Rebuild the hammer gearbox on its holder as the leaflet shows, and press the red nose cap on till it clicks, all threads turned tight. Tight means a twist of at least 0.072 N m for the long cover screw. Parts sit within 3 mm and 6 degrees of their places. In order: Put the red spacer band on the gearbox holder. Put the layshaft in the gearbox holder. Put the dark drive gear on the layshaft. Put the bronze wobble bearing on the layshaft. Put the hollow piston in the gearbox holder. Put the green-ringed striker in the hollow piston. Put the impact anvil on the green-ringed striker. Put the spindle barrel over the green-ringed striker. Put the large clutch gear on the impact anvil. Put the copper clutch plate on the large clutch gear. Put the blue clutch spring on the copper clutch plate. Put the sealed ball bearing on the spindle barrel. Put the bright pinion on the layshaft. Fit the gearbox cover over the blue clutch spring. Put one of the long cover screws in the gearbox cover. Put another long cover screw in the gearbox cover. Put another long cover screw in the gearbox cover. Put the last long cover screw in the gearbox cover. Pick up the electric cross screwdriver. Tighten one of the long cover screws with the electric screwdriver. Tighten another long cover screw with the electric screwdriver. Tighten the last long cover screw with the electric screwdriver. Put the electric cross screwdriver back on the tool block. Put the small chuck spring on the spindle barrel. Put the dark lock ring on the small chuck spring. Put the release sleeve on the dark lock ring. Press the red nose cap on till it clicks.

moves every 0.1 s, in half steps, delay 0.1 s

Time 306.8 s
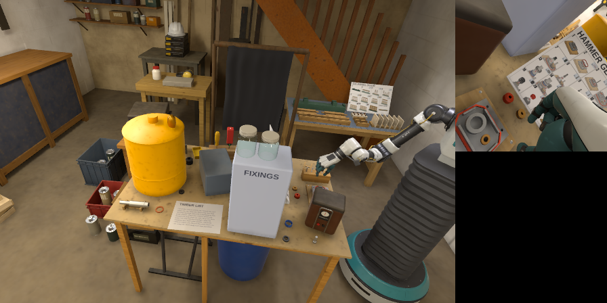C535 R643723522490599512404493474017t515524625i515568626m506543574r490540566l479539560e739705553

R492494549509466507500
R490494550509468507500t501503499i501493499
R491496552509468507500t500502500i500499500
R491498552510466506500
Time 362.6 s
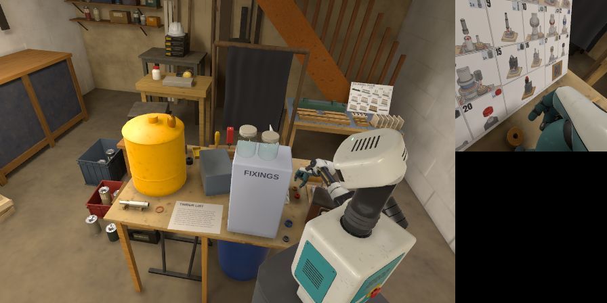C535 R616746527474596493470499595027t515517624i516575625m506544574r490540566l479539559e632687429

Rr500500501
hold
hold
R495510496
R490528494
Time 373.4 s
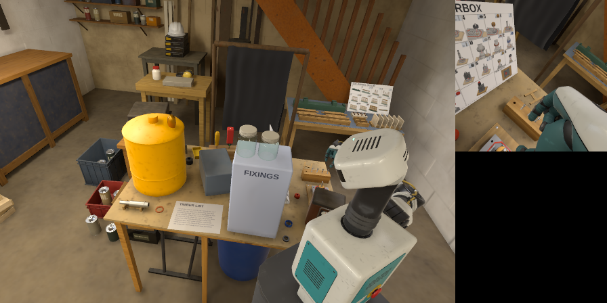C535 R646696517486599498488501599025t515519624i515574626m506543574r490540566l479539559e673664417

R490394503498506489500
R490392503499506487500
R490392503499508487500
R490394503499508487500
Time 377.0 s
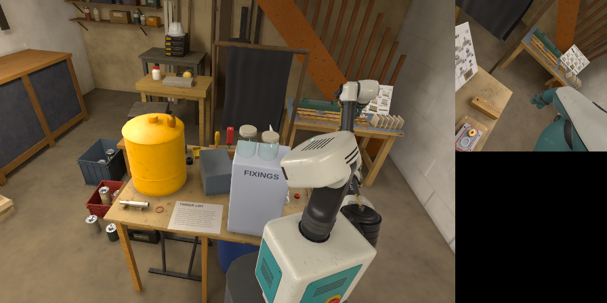C535 R644633502510599494521504598096t516488623i523606624m507606625r490540566l479539559e615644435

B523564441
B524566438
B524567438
B524568437
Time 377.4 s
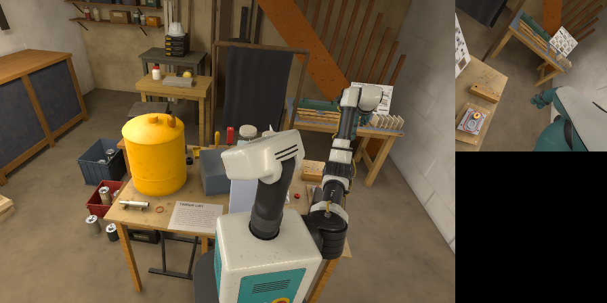C535 R642633484509599493538503592096t516488623i523606624m507606625r490540566l479539559e602644423

B524566438
B524566438
B523564440
B521560444
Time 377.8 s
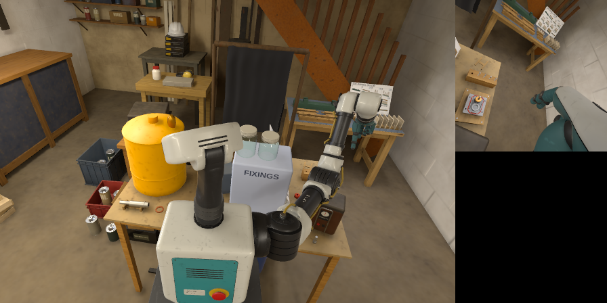C535 R637633466507599491555504584096t516488623i523606624m507606625r490540566l479539559e586644413

B520556447
B518553451
B516548456
B514542461
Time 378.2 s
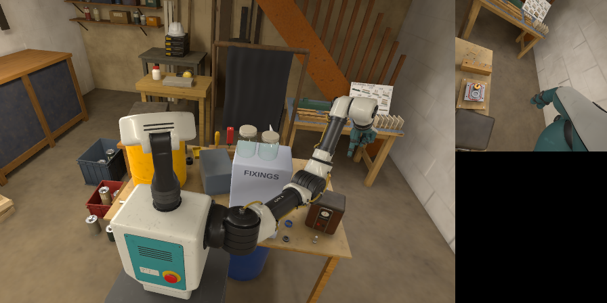C535 R630633451506599490568504574096t516488623i523606624m507606625r490540566l479539559e571644407

B512536467
B509528474
B507521481
B505513487
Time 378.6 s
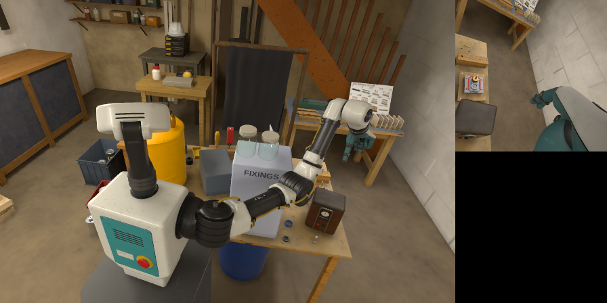C535 R623633443505599489575504566096t516488623i523606624m507606625r490540566l479539559e561644404

B502506494
B500508492
B498520482
B498536468
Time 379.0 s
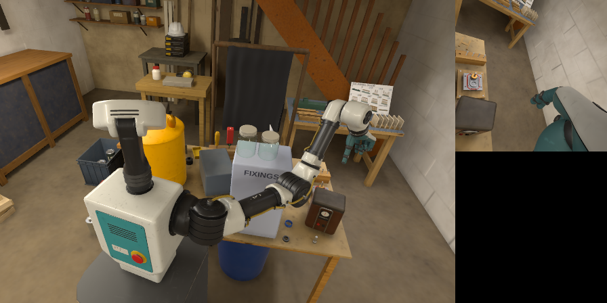C535 R623634440504599489577504564096t516488623i523606624m507606625r490540566l479539559e559644403

B499548457
B499554451
B499552452
B499547457
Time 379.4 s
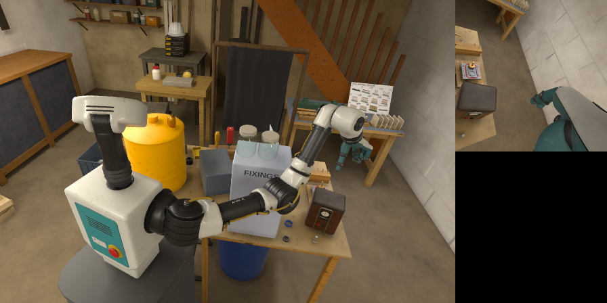C535 R610632425504599489584503555096t516488623i523606624m507606625r490540566l479539559e543644397

B499536467
B499520481
B498509493
B495512500
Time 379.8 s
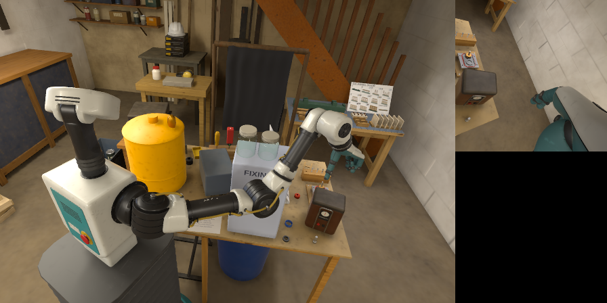C535 R600632414502599488589503546096t516488623i523606624m507606625r490540566l479539559e531644391

B491524501
B487535501
B485539500
B487535500
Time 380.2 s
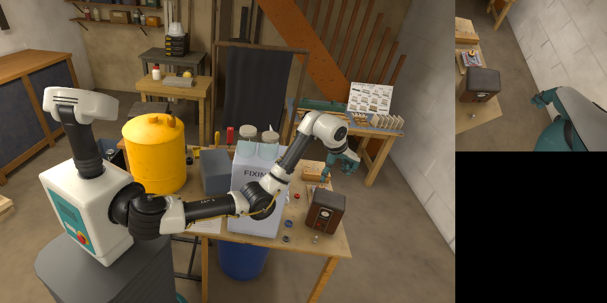C535 R594634414501599489589504546096t516488623i523606624m507606625r490540566l479539559e521644394

B492523500
hold
hold
hold
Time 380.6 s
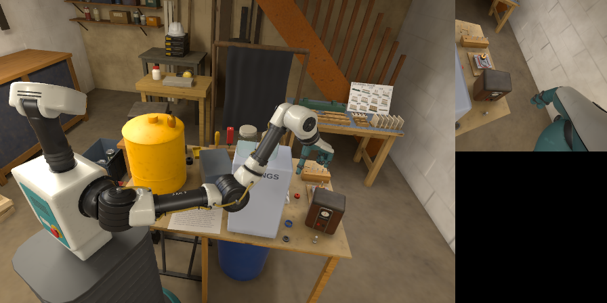C535 R577631418503599488589503546096t516488623i523606624m507606625r490540566l479539559e510644395

hold
hold
hold
hold
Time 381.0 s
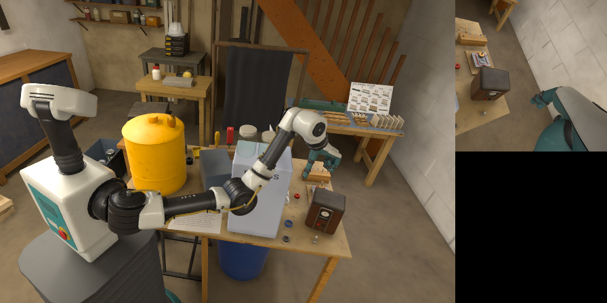C535 R582634417502599489589504546096t516488623i523606624m507606625r490540566l479539559e511644396

hold
hold
hold
hold
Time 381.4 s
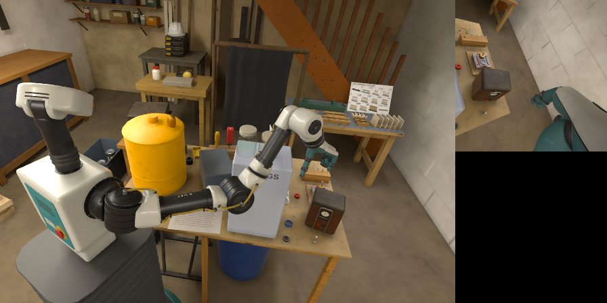C535 R581633417502599488589504546096t516488623i523606624m507606625r490540566l479539559e511644396

hold
hold
B497504500
B491513501
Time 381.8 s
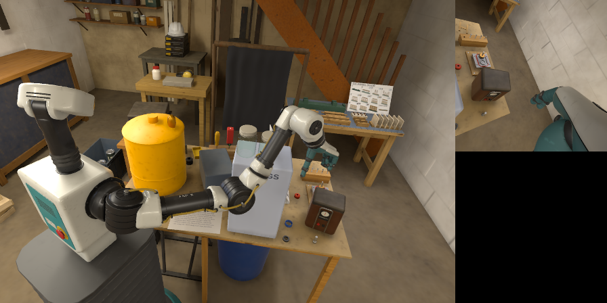C535 R581633417502599488589504546096t516488623i523606624m507606625r490540566l479539559e511644396

B483524501
B477532501
B474536502
B476535502
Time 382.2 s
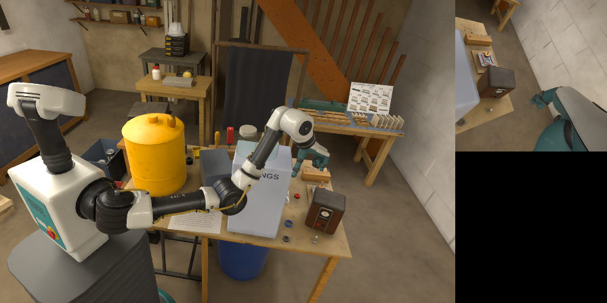C535 R571633417502599488589504546096t516488623i523606624m507606625r490540566l479539559e500644395

B481528501
B489516500
B495507500
B497507500
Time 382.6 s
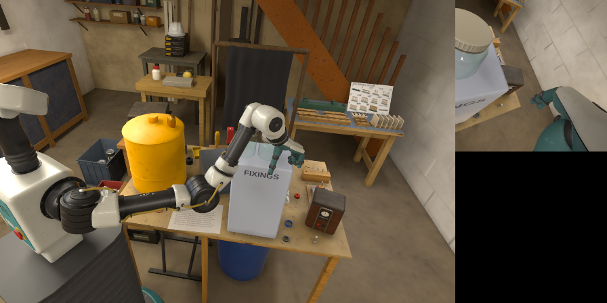C535 R553632417503599489588503547096t516488623i523606624m507606625r490540566l479539559e485644395

B494515500
B489525500
B484534501
B481541501
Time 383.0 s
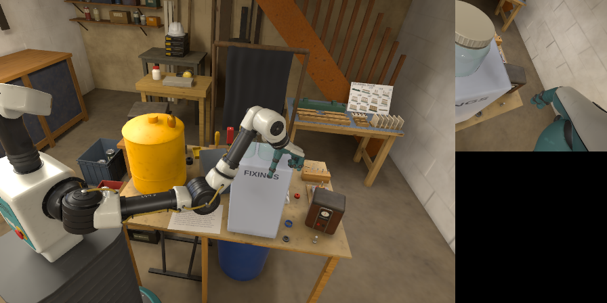C535 R551635418501599488588505547096t516488623i523606624m507606625r490540566l479539559e479644396

B479547500
B477550500
B476552500
B476552500
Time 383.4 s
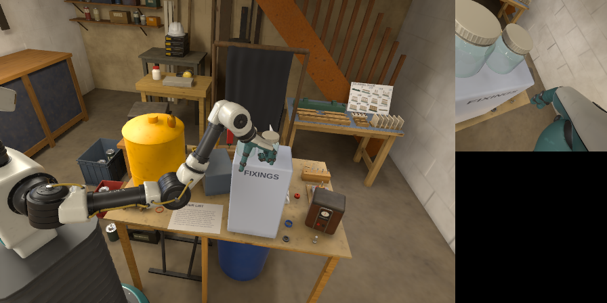C535 R526632421502599488588503547096t516488623i523606624m507606625r490540566l479539559e457644399

B477551500
B479547500
B480544500
B482538500
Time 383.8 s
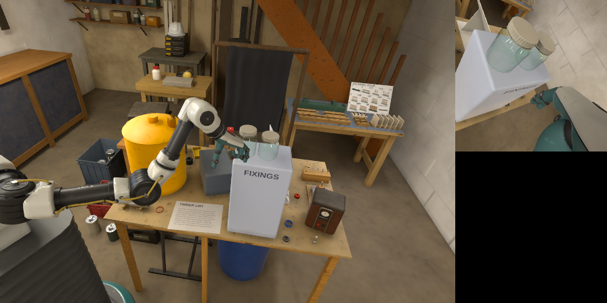C535 R503633424502599488588504547096t516488623i523606624m507606625r490540566l479539559e434644402

B486531500
B490522500
B494512500
B498504502
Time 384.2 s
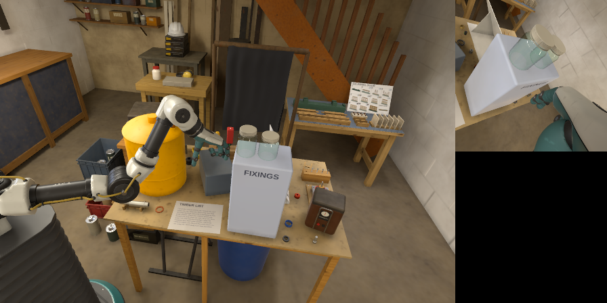C535 R488632426502599488588503547096t516488623i523606624m507606625r490540566l479539559e419644404

B501501508
B502503519
B503505530
B504507540
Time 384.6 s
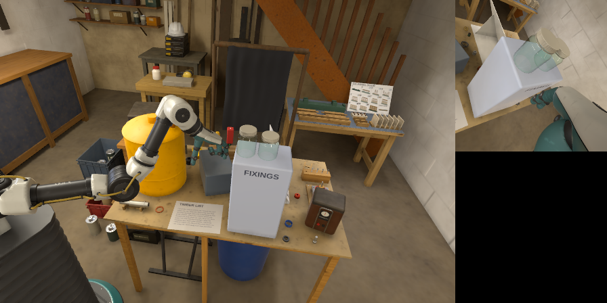C535 R488634431502599489587504549096t516488623i523606624m507606625r490540566l479539559e417644407

B504509549
B504511559
B505512566
B506513571
